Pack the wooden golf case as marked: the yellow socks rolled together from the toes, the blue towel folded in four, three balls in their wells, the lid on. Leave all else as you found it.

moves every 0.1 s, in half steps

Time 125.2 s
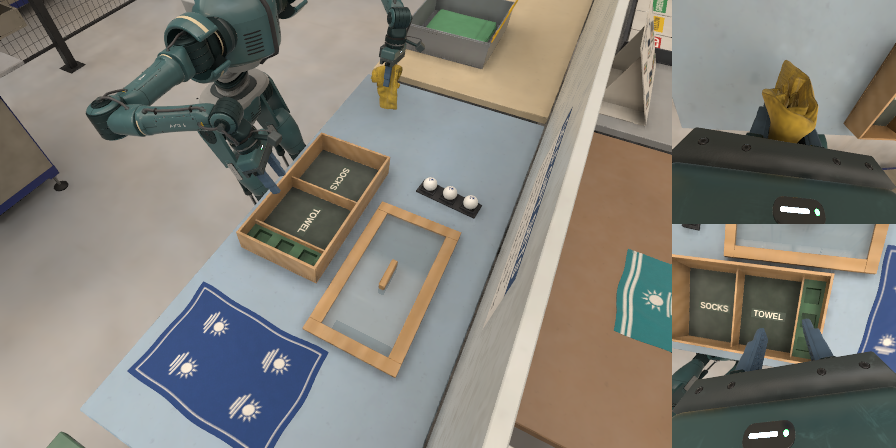C552 R460691432542590493484500401049e365654452 L543718574492598484453482414029e526652654

B501491500
B501491500
B500490500
B500490500
B500490500
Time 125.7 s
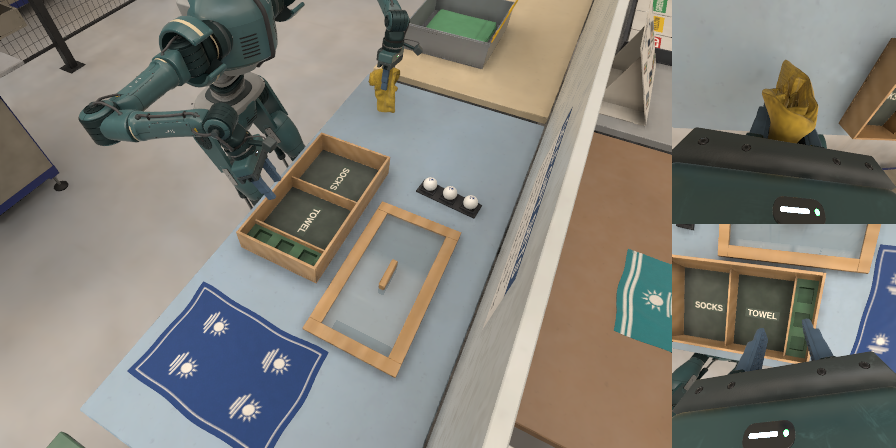C552 R458691427542590493484500401049e363654447 L541718569492598484453482414029e523652649

B500490499
B500490499
B501491500
B501492501
B500493500
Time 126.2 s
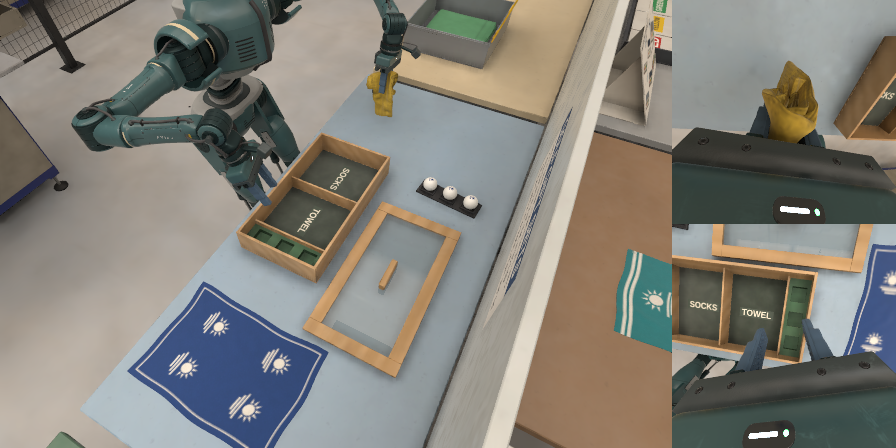C552 R456691422542590493484500401049e361654443 L539718564492598484453482414029e521652644

B500495500
B500496500
B500497500
hold
hold
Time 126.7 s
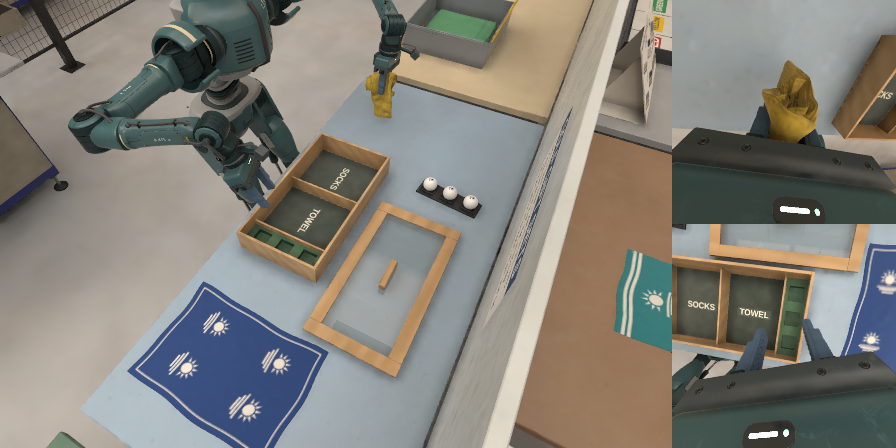C552 R455691421542590493484500401049e360654441 L538718563492598484453482414029e520652642

B500499500
B500497500
B500495500
B500493500
B500492500
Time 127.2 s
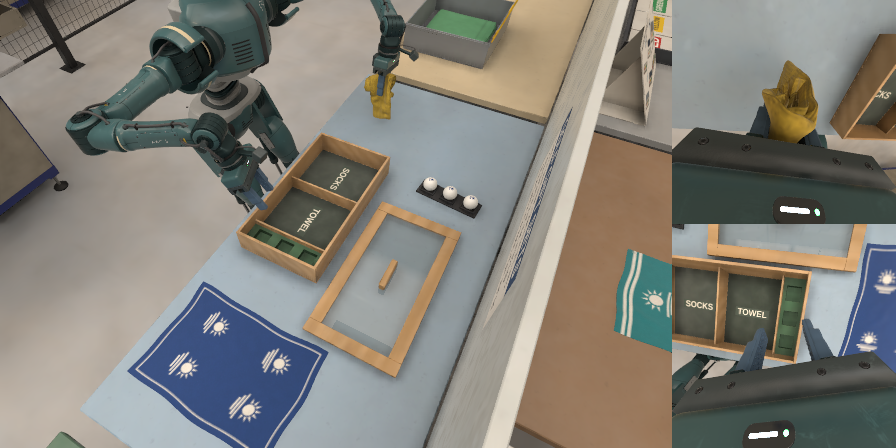C552 R454691419542590493484500401049e359654439 L537718561492598484453482414029e519652641

B501491500
B501491500
B500490500
B500490500
B500490500
